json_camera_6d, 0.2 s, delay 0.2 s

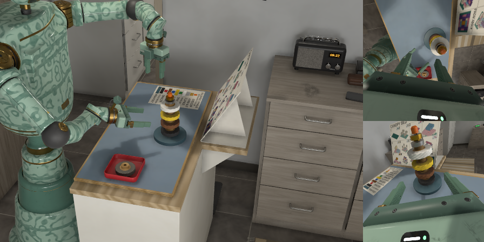R -152 -15 2046, 92 5 40, 32 51 -80, 100. L -106 -194 2008, -2 83 55, 81 34 -48, 59. Base. Camera 1245, 1 -83 -55
{"right": {"position": [-0.152, -0.015, 2.046], "rotation": [0.244, -0.856, -0.456, 0.316, 0.514, -0.797], "gripper": 0.100}, "left": {"position": [-0.106, -0.194, 2.008], "rotation": [0.583, -0.439, 0.684, 0.812, 0.335, -0.477], "gripper": 0.059}, "base": [0.000, 0.000, 0.000]}

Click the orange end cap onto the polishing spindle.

{"done": true}
